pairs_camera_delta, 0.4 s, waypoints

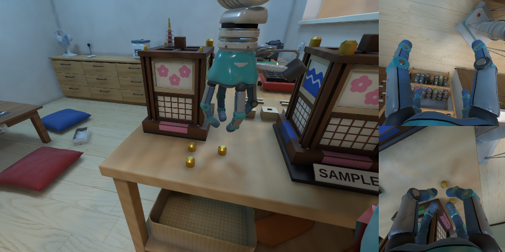R 72 -10 329, -1 87 50, -99 8 -15, 27, tips 0 -20 123, 20 0 123, 0 20 123, -20 0 123. L -479 -9 -188, 0 87 50, 76 -33 57, 126, tips 0 73 123, 73 0 123, 0 -73 123, -73 0 123. Base. Head -41 30. Camera 231, 0 -87 -50

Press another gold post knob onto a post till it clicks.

R: position x=-3 y=+26 z=+8 rotation rx=+0.0 ry=+0.2 rz=-0.3 grip=+1 thumb thumb_x=+0 thumb_y=+0 thumb_z=+0 index index_x=+0 index_y=+0 index_z=+0 middle middle_x=+0 middle_y=+0 middle_z=+0 ring ring_x=+0 ring_y=+0 ring_z=+0 | L: rotation rx=-0.5 ry=-0.3 rz=+0.0 | base forward=+0 left=+0 turn_left=+0.0 | head pan=+0.5 tilt=-0.1
